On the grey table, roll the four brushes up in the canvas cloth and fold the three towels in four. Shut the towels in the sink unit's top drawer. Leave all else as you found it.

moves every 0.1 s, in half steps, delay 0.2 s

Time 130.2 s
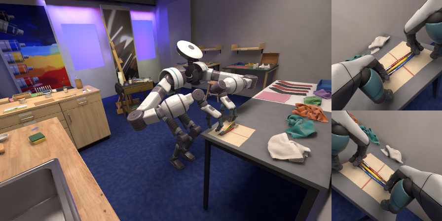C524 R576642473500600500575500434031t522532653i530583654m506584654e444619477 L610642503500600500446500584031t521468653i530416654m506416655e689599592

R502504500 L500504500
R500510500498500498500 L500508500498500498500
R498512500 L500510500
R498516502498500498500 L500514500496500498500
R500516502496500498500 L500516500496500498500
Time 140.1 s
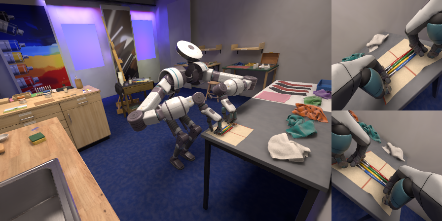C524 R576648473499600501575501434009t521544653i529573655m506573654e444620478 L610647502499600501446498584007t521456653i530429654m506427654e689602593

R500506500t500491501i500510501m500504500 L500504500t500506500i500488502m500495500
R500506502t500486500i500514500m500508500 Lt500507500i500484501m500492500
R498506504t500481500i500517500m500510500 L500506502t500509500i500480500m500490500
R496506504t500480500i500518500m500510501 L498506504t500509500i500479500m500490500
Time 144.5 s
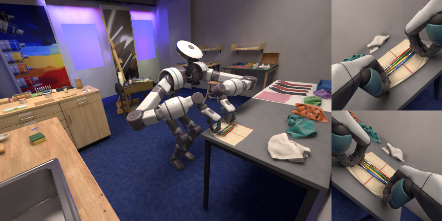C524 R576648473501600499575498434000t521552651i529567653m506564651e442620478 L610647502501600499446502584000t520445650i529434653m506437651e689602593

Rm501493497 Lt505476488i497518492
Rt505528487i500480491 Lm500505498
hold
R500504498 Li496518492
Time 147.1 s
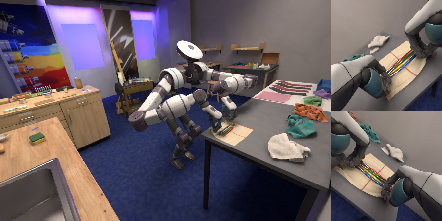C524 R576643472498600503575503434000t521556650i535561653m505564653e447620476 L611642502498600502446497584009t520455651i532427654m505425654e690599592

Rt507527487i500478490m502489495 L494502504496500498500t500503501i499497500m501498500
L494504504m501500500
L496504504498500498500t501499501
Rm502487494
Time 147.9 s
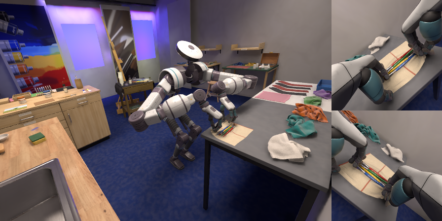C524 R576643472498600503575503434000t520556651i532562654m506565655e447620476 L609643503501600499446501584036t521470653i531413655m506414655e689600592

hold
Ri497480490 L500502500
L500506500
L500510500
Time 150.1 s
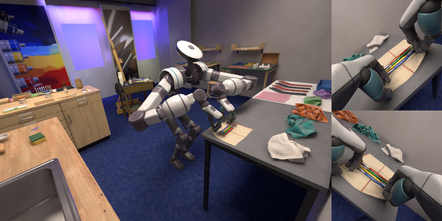C524 R576642473498600502575503434000t518556650i530563654m504565655e447620476 L609647503500600500446500584016t521464654i530428655m506427655e689601592

Lt500489499i500506500m500506500
Lt500488499i500506500m500506500
Lt500488498i500506499m500506499
Lt500486498
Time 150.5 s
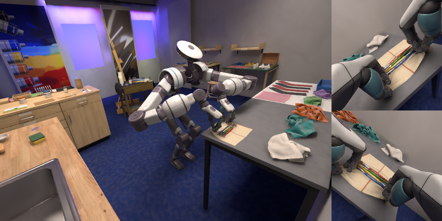C524 R576642473498600502575503434000t518556650i530563654m504565655e447620476 L609647503500600500446500584009t521463655i530434655m506433655e689601592

Lt500486498
Lm500501500
Lt501486496i500504499m500501500
Lt503473490i499512495m501506497
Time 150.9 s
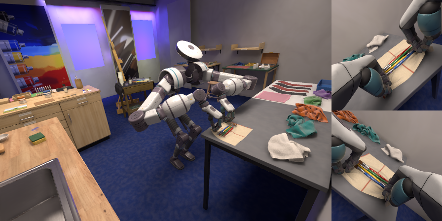C524 R576642473498600502575503434000t518556650i530563654m504565655e447620476 L609647503500600500446500584000t521457656i530440654m506439654e689601592

Lt505461484i499520491m501510495
Lt506460481i499523488m501510494
Li499524488
L506508496m501507496
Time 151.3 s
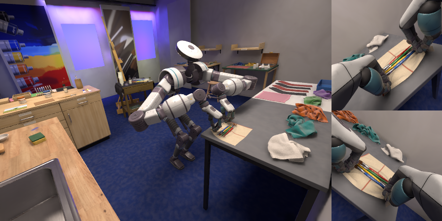C524 R576642472498600502575503434000t518556650i530563654m504565655e447620476 L609647503500600500446500584000t520450654i529440654m506444652e689601592

L507508492
L507508490
L507508490m502506497
L509508493
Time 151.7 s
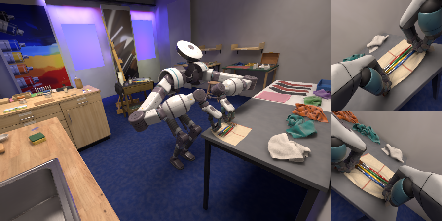C524 R576642473498600502575503434000t518556650i530563654m504565655e447620476 L609647502500600500446500584000t520449653i530440654m505445651e689601592

L509508493
L507508490
L507508492
L505508492
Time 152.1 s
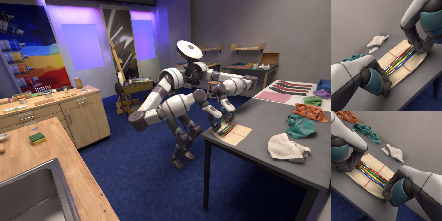C524 R576642473498600502575503434000t518556650i530563654m504565655e447620476 L610647501500600500446500584000t520450653i530440654m506444652e689601592

L504508494
L504508494
hold
hold
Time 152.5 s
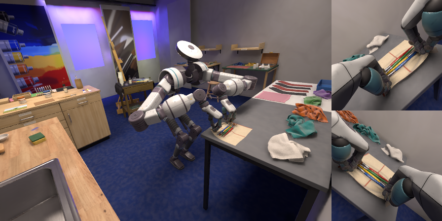C524 R576642473498600502575503434000t518556650i530563654m504565655e447620476 L610647500500600500446500584000t520449653i530440654m506444652e689601592

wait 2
L502504496
L502502496
L502496498500500500500
L502492498502500502500
L502488500
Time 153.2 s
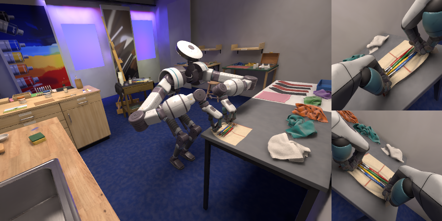C524 R576643472498600503575503434000t518556650i530563654m504565655e447620476 L611647500500600500446500584000t520449653i530440654m506444652e689601592

L500486500502500502500
L500484500502500502500
L500486498
L500490498502500502500e500486496
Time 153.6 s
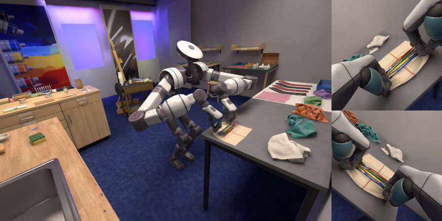C524 R576643472498600503575503434000t518556650i530563654m504565655e447620476 L611644500499600501446498584000t520449653i530440654m506444652e689600592

L500494500e500488498
L502496500502500500500
hold
L500498500
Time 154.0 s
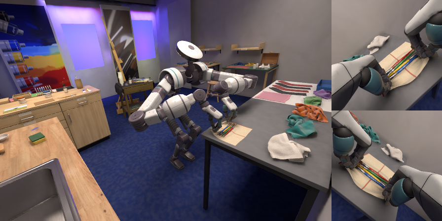C524 R576643472498600503575503434000t518556650i530563654m504565655e447620476 L611643500498600502446497584000t520449653i530440654m506444652e689598592

hold
hold
R500498500 L500498500
R502494498502500502500 L502494498502500502500
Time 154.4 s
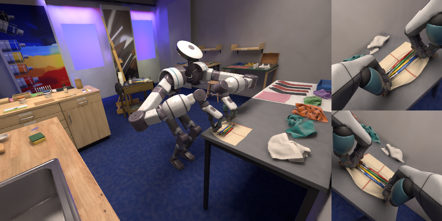C524 R576643472498600503575503434000t518556650i530563654m504565655e447620476 L611642500498600503446497584000t520449653i530440654m506444652e689598592

R504488494504500502500 L504488496504500504500
R505484492504500504500 L508484497504500504500
R507482486506500504500 L510482495506500504500
R509482485508500507500 L511480491506500504500
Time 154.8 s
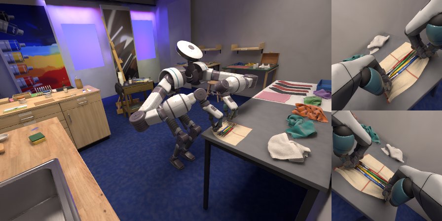C524 R577641472497600504575505434000t518556650i530563654m504565655e448620475 L611640499496600504446494584000t520449653i530440654m506444652e689597592

R511484483508502507500 L513484489508500507500t501499500i500498500m500492502
R511490485508502507500 L513488489508500507500i500496500
R513492483508500507500 L515492487508500507500t501499500
R513492483506500506500 L513494487508500507500t502487496i499506497m500500499
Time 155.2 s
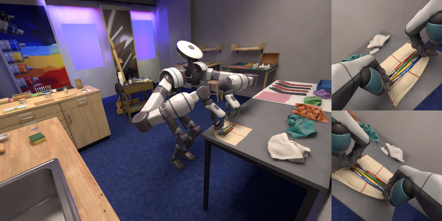C524 R579637469492599510574513434000t518556650i530563654m504565655e456621472 L614637498492599510447487584000t520450654i531436655m506439653e690595592

R513496485506500506500 L513496487508500507500t503482494i499511496m500504498
R511498487506500504500 L511498489506500504500t503486495i499509497
R509500489504500504500 L509498491504500504500t502494498i499505499m500501500
R505498492 L504500494t501500500i500501500m500499501
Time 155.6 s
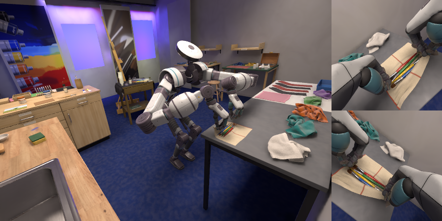C524 R581636466488598514574518435000t518556650i530563654m504565655e461622470 L616635495488598514447481583000t520447653i530436655m506437653e690595591

Lt501501500i501500500
R500500500500500500500
L500500500t501499499
Li499501499
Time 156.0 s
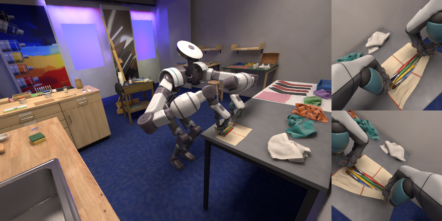C524 R582636465486598515574520435000t518556650i530563654m504565655e463622469 L617635495486598516448479583000t520449653i531435655m505437654e690595591

Lt501498499
Lt501496499i499502499
Lt501498499i500499500m500498500
L500498500498498498500t501510501i500489502m500490501
L498496502496498496500t501524501i501473503m499474503
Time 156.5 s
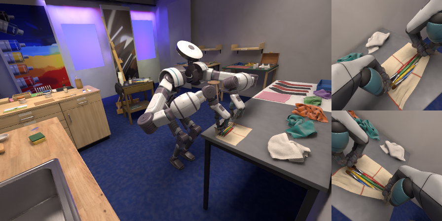C524 R582636465486598515574520435000t518556650i530563654m504565655e463622469 L617635494486598516448480583000t520449653i530435654m505436654e690595591

L496494504492498493500t501527501i500475500m500473501
L494492504491500491500i500483498m501483498e502488500
L492492503489500489500t500508499i499494498m501494498e502484498
Re498494498 L490492503487498487500i499499499
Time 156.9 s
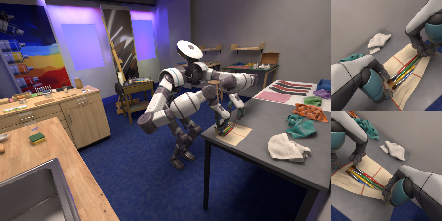C524 R582636465486598515574520435000t518556650i530563654m504565655e463622469 L617634495490599511446486583046t521475654i531408655m505409655e690594591

L488494503487498487500m500499500
L488494501485498489500
L486496501487498489500
L486498501487498487500
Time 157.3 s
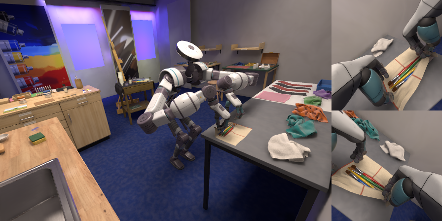C524 R582636465486598515574520435000t518556650i530563654m504565655e463621469 L615633495498600502445497583049t521477653i530407654m506407654e690592590

L484498501487498487500
L482500501487496489500
L478502498485496489500
L472502496485496489500
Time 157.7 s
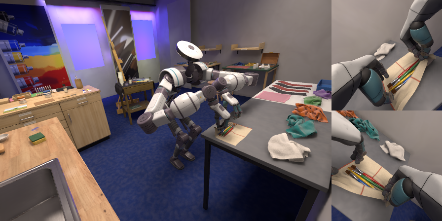C524 R582636465486598515574520435000t518556650i530563654m504565655e463621469 L612632495508599491443512581050t521477653i530407654m506407654e688592587

L468504494487496489500e479498462
L467504492487496489500e473500458
L465506489485496489500e471500456
L463506487485496489500
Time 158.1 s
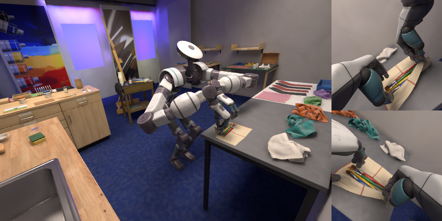C524 R582636465486598515573520435000t518556650i530563654m504565655e463621469 L607633493515597482442523578050t521477653i530407654m506407654e685593582

L461508485487496489500
L461508483487496489500
L459512481489496491500e456506449
L457516479489496491500e456508449
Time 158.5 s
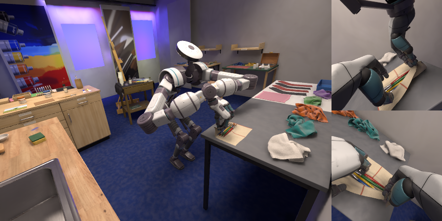C524 R582636465486598515573520435000t518556650i530563654m504565655e463621469 L599634490523593473442536574050t521477653i530407654m506407654e678593572

L460520477488496493500e455510453
L467528480490496493500
L483528483
L493528485498500498500
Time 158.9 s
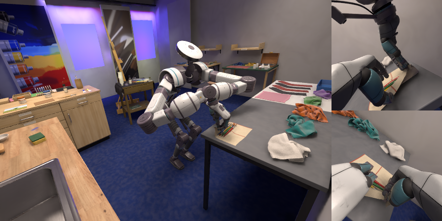C524 R582636465486598515573520435000t518556650i530563654m504565655e463621469 L591638485530589465442546568050t521477653i530407654m506407654e667596560

L503520490498500500500
L504512494
L502504496
hold
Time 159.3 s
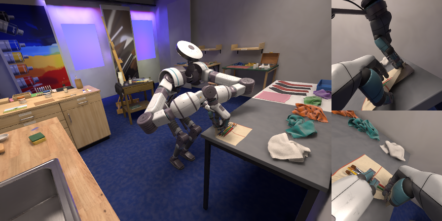C524 R582636465486598515574520435000t518556650i530563654m504565655e463621469 L590642483531588464442547567050t521477653i530407654m506407654e666598559

hold
hold
L504500498
L506500494
L511500491
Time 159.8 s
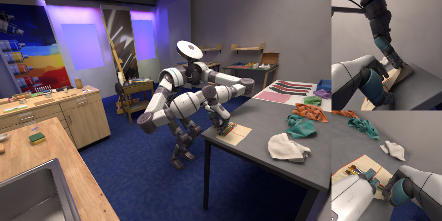C524 R582636465487598515574520435000t518556650i530563654m504565655e463621469 L590642482530588464443547567050t521477653i530407654m506407654e666599559

L513500487e506490504
L515500485
L515500485
L513500489
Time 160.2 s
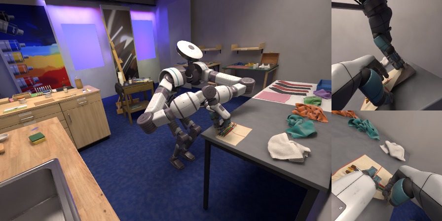C524 R582636465487598515574520435000t518556650i530563654m504565655e463621469 L593642480531588464442547567050t521477653i530407654m506407654e667597560

L509500493
L502500496
L500500498
hold
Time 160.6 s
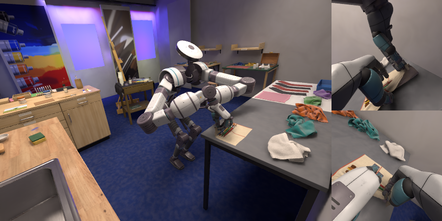C524 R582636465486598515574520435000t518556650i530563654m504565655e463621469 L595643478531588464442547567050t521477653i530407654m506407654e668597561

hold
L500498500
L500496500
L502492498
L502490498
L504486498
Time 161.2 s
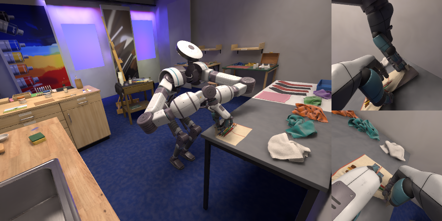C524 R582636465486598515574520435000t518556650i530563654m504565655e463621469 L595642478531588464443547567050t521477653i530407654m506407654e668597561

L504486498
L506486496e502486500
L508488497e506486502
L510490497e506490504
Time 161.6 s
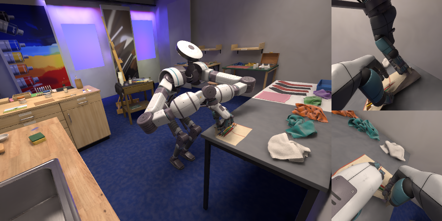C524 R582636465487598515574520435000t518556650i530563654m504565655e463621469 L596639477530588464442547567050t521477653i530407654m506407654e669596561

L510494499e504492504
L506496498e506494504
L504496498
hold
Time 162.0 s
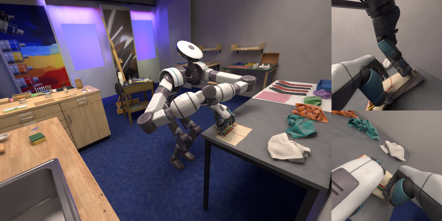C524 R582636465487598515574520435000t518556650i530563654m504565655e463621469 L598637477531588464442547567050t521477653i530407654m506407654e670594562

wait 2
L498500502
L496500504
L492500505
L490500505
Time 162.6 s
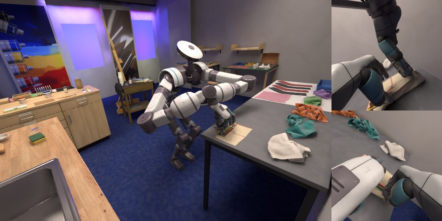C524 R582636465486598515574520435000t518556650i530563654m504565655e463621469 L598637477530588464442547567050t521477653i530407654m506407654e670593562

L485502507
L485504507
L486510505
L490514503
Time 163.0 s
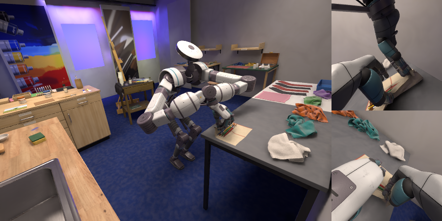C524 R582636465486598515574520435000t518556650i530563654m504565655e463621469 L595637478530588464443547567050t521477653i530407654m506407654e669595561

L492518501
L494518500
L496514496
L500510494e498498498
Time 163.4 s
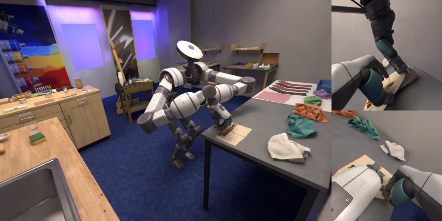C524 R582636465486598515574520435000t518556650i530563654m504565655e463621469 L593640479530588464442547567050t521477653i530407654m506407654e667597560

L502508494
L502506496
hold
hold
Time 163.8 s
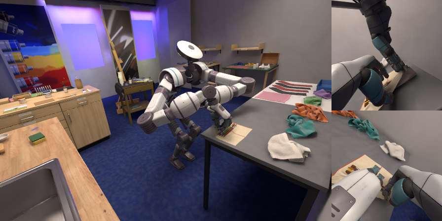C524 R582636465486598515574520435000t518556650i530563654m504565655e463621469 L593642478531588464442547567050t521477653i530407654m506407654e667597560

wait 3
L504500494
L511500489
L513500487
L513498489
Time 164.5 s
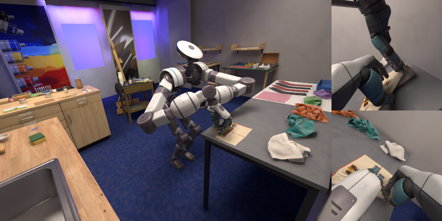C524 R582636465486598515574520435000t518556650i530563654m504565655e463621469 L593643477531588464443547567050t521477653i530407654m506407654e667597560

L507498492
hold
hold
hold
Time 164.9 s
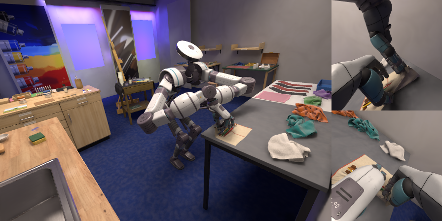C524 R582636465486598515574520435000t518556650i530563654m504565655e463621469 L596642475531588464442547567050t521477653i530407654m506407654e668597561

R502500498502500500500 L500498500
L502496500
R504500496502500502500 L502492500
R504500496502500502500 L504488500
R506500494502500502500 L504484500e504484500
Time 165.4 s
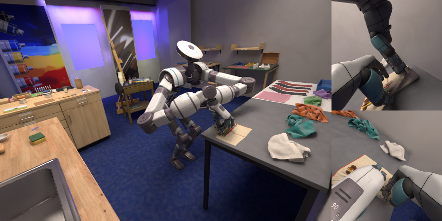C524 R582636465486598516573521436000t518556650i530563654m504565655e464621469 L596642475531588464442547567050t521477653i530407654m506407654e668597561

R505500492504500502500 L506484500
R507500490504500502500 L506484500
R507500490504500504500 L508484501
R507500492 L508482499
